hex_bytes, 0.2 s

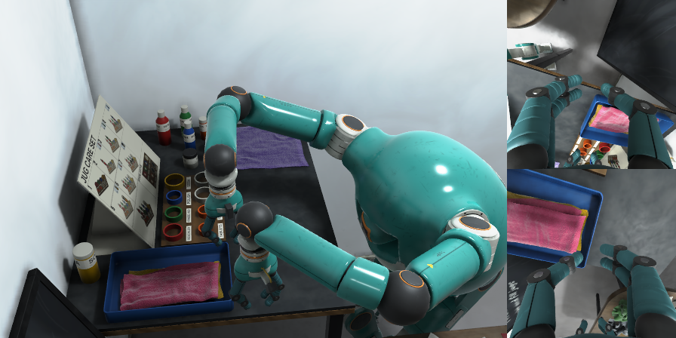R -90 957 960, 1 100 -1, 92 0 39, 24, tips 0 -21 145, 12 20 146, -12 21 147. L -18 957 771, 0 100 0, -93 0 -38, 27, tips 0 23 146, 12 -22 146, -12 -22 146. Base. Camera 1110, -2 61 79, 100 3 0

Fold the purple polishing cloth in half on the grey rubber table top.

7DD8838018048038C9CE780080080080080080080080080083A80D8008017FF8CBC8B800800800800800800800800800800800800
